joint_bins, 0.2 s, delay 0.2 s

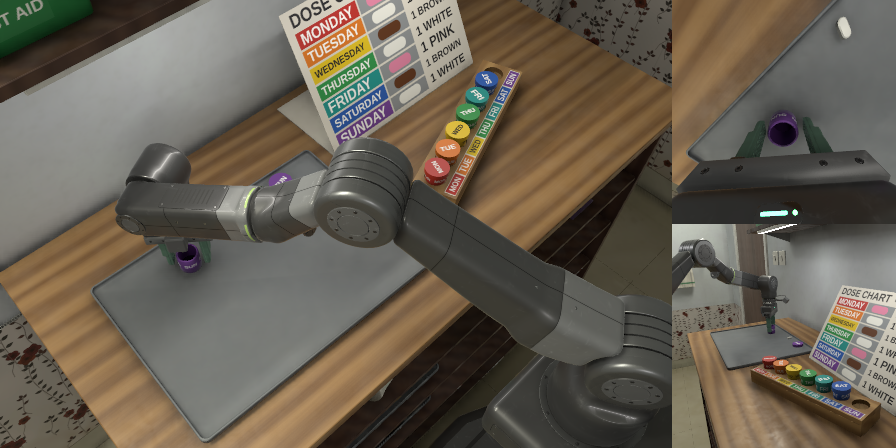R joints -31 67 39 0 74 -110, 703 312 873, 0 0 -100, -63 -78 0, 53. Torso joints 451. Base. Camera 45 540 1856, 44 -39 -81, -68 -74 -2

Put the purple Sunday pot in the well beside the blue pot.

128 128 128 128 128 128 0 128 128 128 128
